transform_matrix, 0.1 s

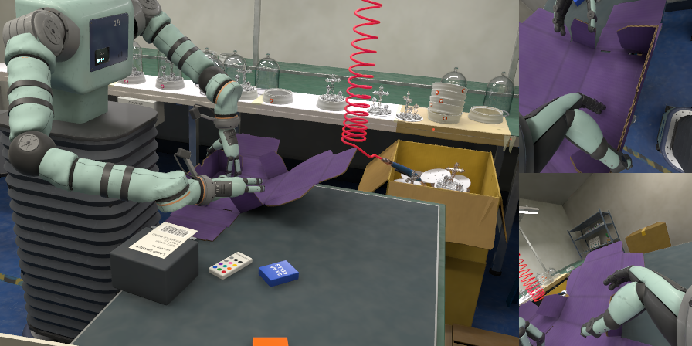R 538 -199 908, -2 95 -33, 100 5 8, 70, tips 13 -2 105, 18 81 105, 4 81 105. L 420 -43 867, -44 22 -87, -78 39 49, 81, tips 13 7 102, 18 -88 105, 4 -90 105. Base. Camera 899 -1275 1416, -26 88 -39, 95 30 4
right matrix: -0.088 0.996 -0.024 0.538 0.323 0.051 0.945 -0.199 0.942 0.075 -0.326 0.908; gripper: 0.070; thumb: 0.013 -0.002 0.105; index: 0.018 0.081 0.105; middle: 0.004 0.081 0.105
left matrix: -0.450 -0.777 -0.441 0.420 -0.893 0.391 0.222 -0.043 0.000 0.494 -0.869 0.867; gripper: 0.081; thumb: 0.013 0.007 0.102; index: 0.018 -0.088 0.105; middle: 0.004 -0.090 0.105
base: 0.000 0.000 0.000

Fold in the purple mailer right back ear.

right matrix: -0.036 0.999 0.029 0.539 0.230 -0.020 0.973 -0.195 0.973 0.042 -0.229 0.902
left matrix: -0.453 -0.763 -0.461 0.420 -0.891 0.392 0.228 -0.042 0.006 0.514 -0.857 0.860; thumb: 0.012 0.006 0.103; index: 0.018 -0.089 0.105; middle: 0.004 -0.111 0.099
